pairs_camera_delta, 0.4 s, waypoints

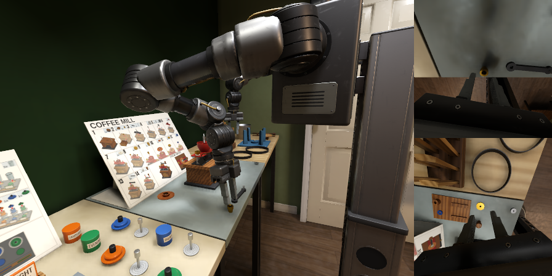R 163 -35 1151, 4 98 19, 100 -2 -8, 33. L 79 201 634, 17 98 8, 64 -18 75, 34. Base. Camera 1227, -4 -98 -19

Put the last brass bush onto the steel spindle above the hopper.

R: position x=+0 y=+0 z=+0 | L: position x=+2 y=+25 z=+6 | base forward=+0 left=+0 turn_left=+0.0
